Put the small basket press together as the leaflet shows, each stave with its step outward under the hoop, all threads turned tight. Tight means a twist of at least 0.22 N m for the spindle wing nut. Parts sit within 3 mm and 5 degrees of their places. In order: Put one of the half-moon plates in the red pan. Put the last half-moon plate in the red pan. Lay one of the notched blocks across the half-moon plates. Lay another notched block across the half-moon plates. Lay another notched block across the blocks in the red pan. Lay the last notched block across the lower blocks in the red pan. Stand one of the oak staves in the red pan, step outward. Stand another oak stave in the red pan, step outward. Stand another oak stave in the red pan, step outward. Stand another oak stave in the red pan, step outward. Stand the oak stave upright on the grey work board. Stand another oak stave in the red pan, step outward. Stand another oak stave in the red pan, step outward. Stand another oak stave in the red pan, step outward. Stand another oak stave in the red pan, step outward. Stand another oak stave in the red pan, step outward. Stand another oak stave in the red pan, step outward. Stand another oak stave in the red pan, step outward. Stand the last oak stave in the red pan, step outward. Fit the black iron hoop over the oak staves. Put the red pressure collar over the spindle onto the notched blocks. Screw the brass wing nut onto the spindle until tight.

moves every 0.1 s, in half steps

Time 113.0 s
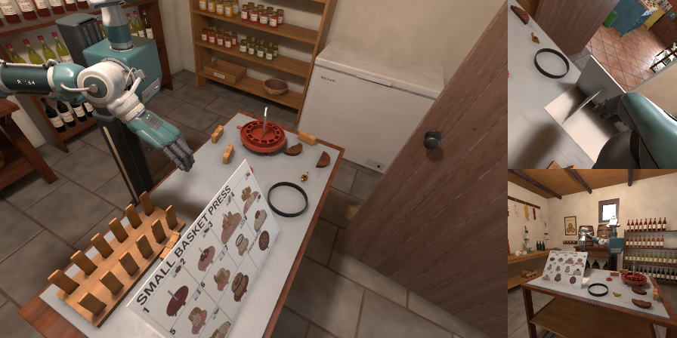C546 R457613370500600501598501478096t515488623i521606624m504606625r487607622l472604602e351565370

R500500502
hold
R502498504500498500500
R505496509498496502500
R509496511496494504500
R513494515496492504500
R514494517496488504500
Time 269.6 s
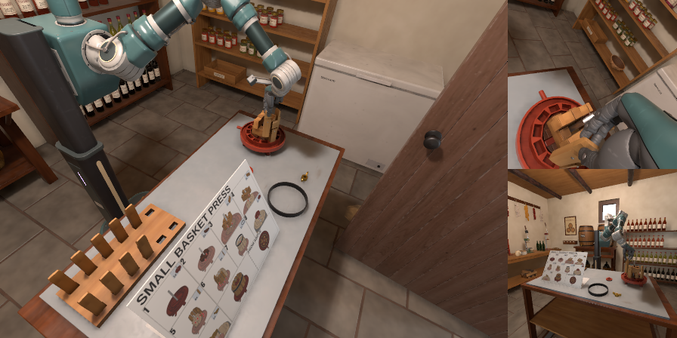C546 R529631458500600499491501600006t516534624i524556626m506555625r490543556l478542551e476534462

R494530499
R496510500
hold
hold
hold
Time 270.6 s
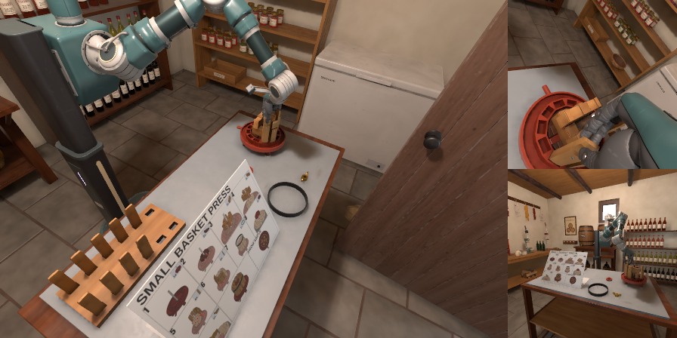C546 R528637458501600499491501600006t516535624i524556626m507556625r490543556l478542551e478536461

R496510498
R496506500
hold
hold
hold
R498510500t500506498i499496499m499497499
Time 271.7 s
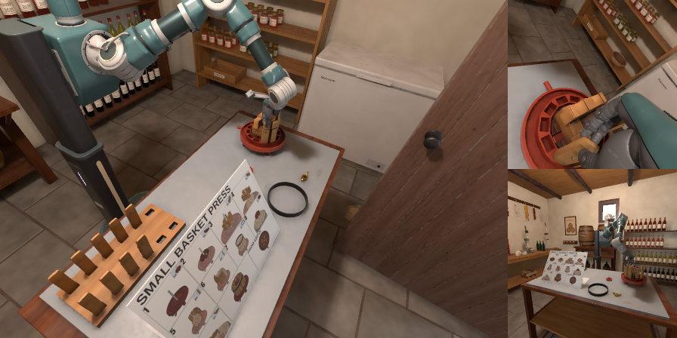C546 R528642458500600499493501600011t516532624i524559626m507558625r490543556l478542551e480539460

R496486498t500492500i500510500m500510500r500499504l500499503
R496476498t500493500
R492460495500498500500t500496500r500498507l501498506
R487448485500496500500i499503500r500499504l500499503
R469460461500490500500l500500503
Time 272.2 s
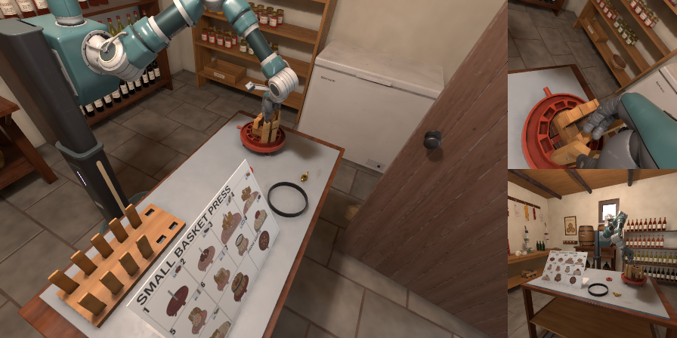C546 R527633455500600499491501600027t516526624i524568626m507568625r490541562l478540556e477535461

R450484433500484500500r500500502l500500502
R434502410500480500500r500499503
R425510397500476500500r500500502
R420512390500474500500r500500502l501500501e513502445
R418510390500474500500e513504443
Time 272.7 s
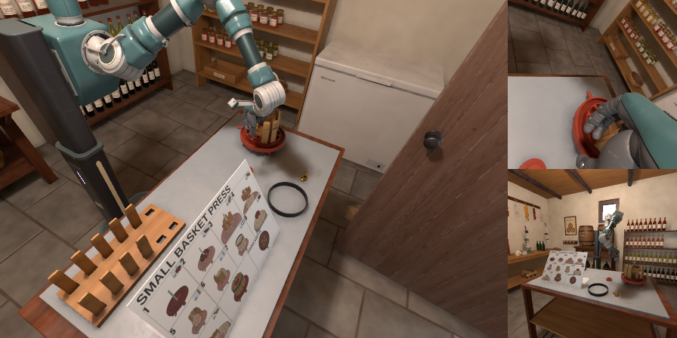C546 R509634430501600500471500596027t516526624i523569626m507568625r490540565l479540558e477532451

R418508390500474502500e515510445
R418508390500474502500l500499501
R420510388500474502500
R420508388498474500500
R420508388498474500500
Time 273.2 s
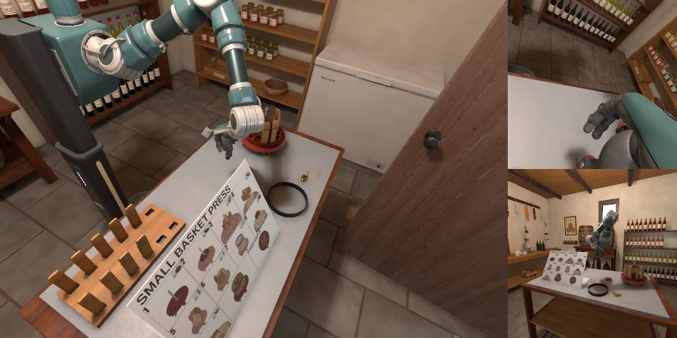C546 R489636400501600500449500586027t516526624i523569626m507568625r490540566l478539559e481535438

R418508390498474500500
R418510388500474502500
R420510388500474502500
R420508388498472500500e508540434
R420508390498472500500e510548441
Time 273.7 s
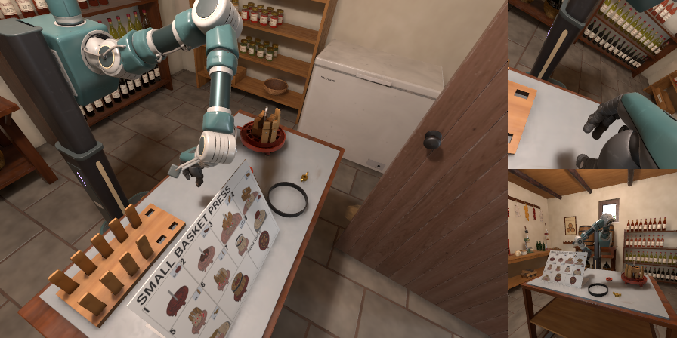C546 R470639374500600501432500574027t516526624i523569626m507568625r490540566l478539559e484543422

R420508390498474500500e517570445
R420508388498474502500e515580443
R420508388498474502500
R422510390498474500500
R427514401498476500500e496596439
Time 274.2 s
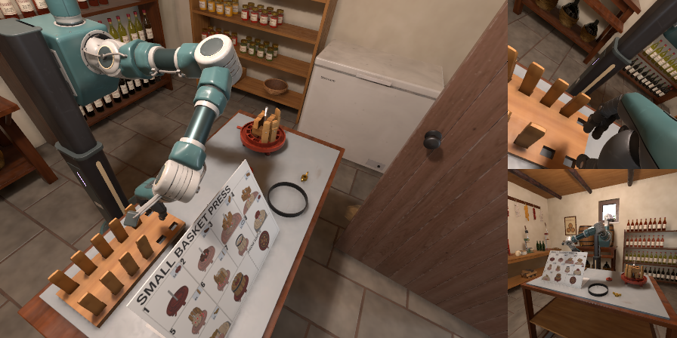C546 R448641342500600501416499554027t516526624i523569626m507568625r490540566l478539559e486562406

R438516414498478500500e491600445
R457516442498484500500
R477514470
R491508491
hold
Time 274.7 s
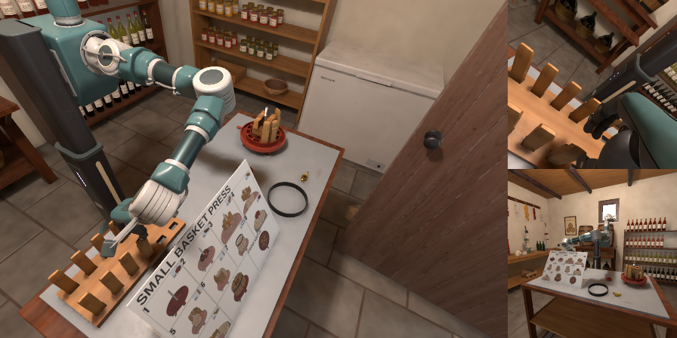C546 R440645331500600501411499546027t516526624i523569626m507568625r490540566l478539559e484578398

hold
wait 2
R502500504
R503500506
hold
hold
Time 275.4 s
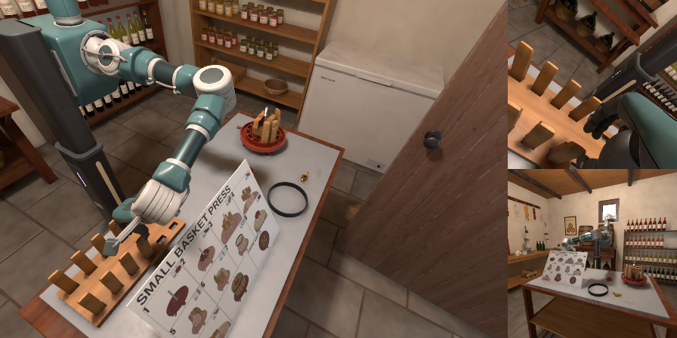C546 R441645331500600501411500546027t516526624i523569626m507568625r490540566l478539559e484577398

R498498502
hold
R498504502t499504500i500493499m500495500
R500514500
R500524498t500504500i500494500m500495500
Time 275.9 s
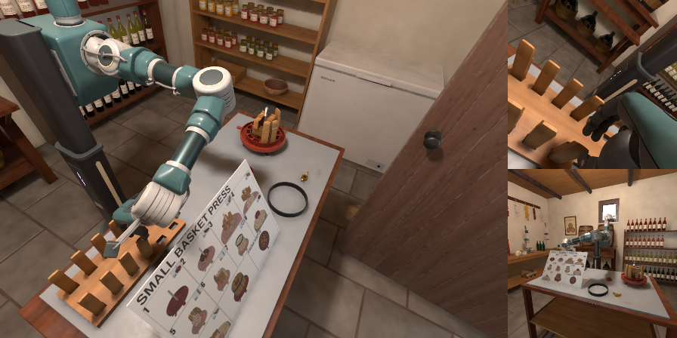C546 R441647330500600501411500546019t515529624i524563625m507564625r490540566l478539559e484578398

R500528498t500504500i500496500m500494500
R500526500t500504500i500496500m500495500
R500518502t500504500i500495500m500494500
R500510502t500504500i500495500m500494500
Rt500504500i500495500m500494500
